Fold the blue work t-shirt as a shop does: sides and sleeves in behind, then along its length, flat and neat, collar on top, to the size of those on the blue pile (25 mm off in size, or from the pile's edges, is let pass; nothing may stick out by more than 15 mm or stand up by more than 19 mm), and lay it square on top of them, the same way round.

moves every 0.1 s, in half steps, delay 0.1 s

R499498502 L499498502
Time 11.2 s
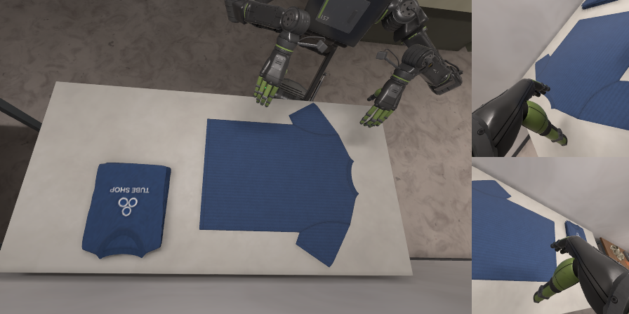C571 R547667365501600500460500408096t515488623i521606624m504606625r487607622l472604602e517651444 L647680359499600500539500592096t515512623i521394624m504394625r487393622l472396602e726666389

B501497502
B502489508
B504477517
B507466525
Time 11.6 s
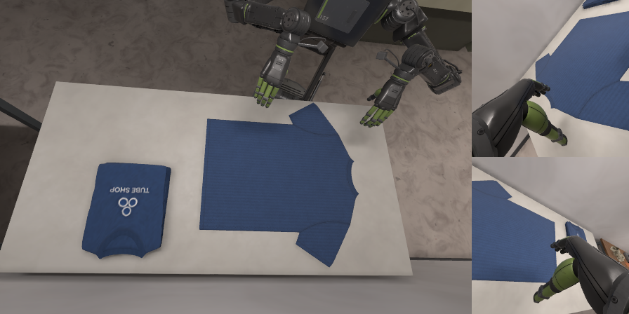C571 R547667364500600500463500407096t515488623i521606624m504606625r487607622l472604602e513652442 L647681360499600500536500593096t515512623i521394624m504394625r487393622l472396602e723666393

B509457532
R492500504 L492496504 B511449538
B512443542
B513440545
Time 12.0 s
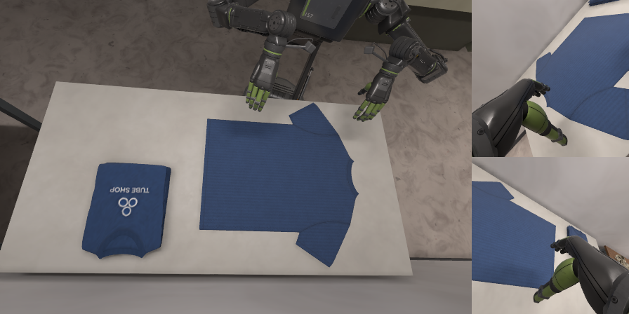C571 R537667359501600500473500404096t515488623i521606624m504606625r487607622l472604602e496652433 L637680367499600500526500597096t515512623i521394624m504394625r487393622l472396602e711666407

B514439547
B514439547
B513440544
B512444541
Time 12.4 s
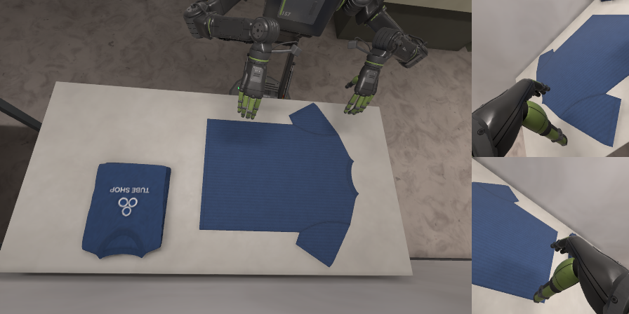C571 R528667351501600500487500401096t515488623i521606624m504606625r487607622l472604602e477651418 L626680373499600500512500599096t515512623i521394624m504394625r487393622l472396602e694666424

B511451537
B509459531
B507469524
B504479516
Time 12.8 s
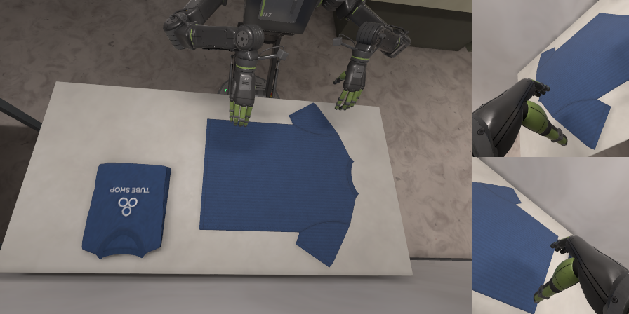C571 R522667344501600500497500400096t515488623i521606624m504606625r487607622l472604602e465651406 L617680376500600500502500600096t515512623i521394624m504394625r487393622l472396602e681666433

B502490507
hold
hold
hold
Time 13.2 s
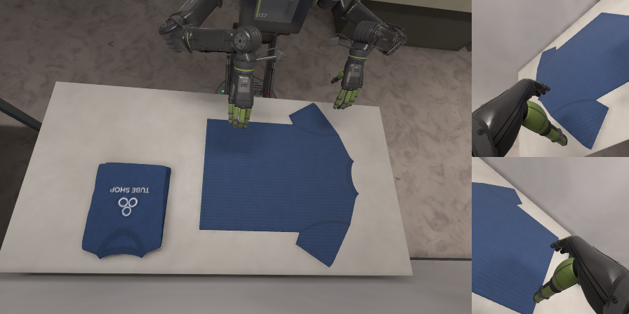C571 R522667344500600500498500400096t515488623i521606624m504606625r487607622l472604602e464651405 L617680376499600500501500600096t515512623i521394624m504394625r487393622l472396602e679666434

hold
hold
hold
R501500504501500498500
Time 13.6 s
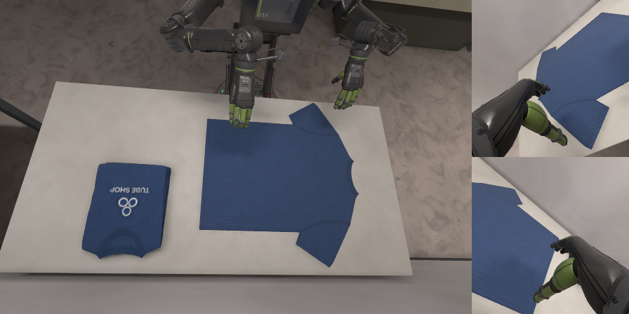C571 R522667343501600500498500400096t515488623i521606624m504606625r487607622l472604602e464651405 L617680376499600500501500600096t515512623i521394624m504394625r487393622l472396602e679666434

R508502507502498494500
R514506507503496491500
R521512512505494485500e497506501
R526514516509494480500e489504507
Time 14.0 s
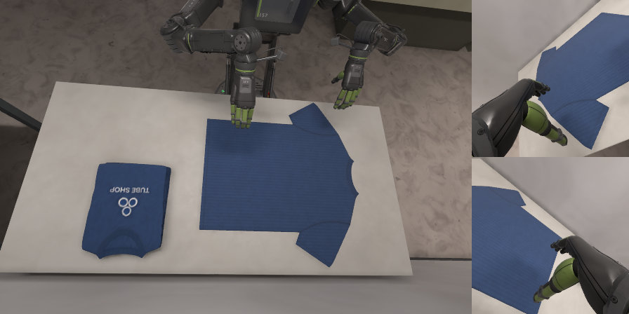C571 R525669345508600503501503400096t515488623i521606624m504606625r487607622l472604602e463653405 L617680376499600500501500600096t515512623i521394624m504394625r487393622l472396602e679666434

R531514520511494474500e489508507
R540516525513492469500e492516506
R546518531516492465500e492518506
R549510534520494461500e486516510
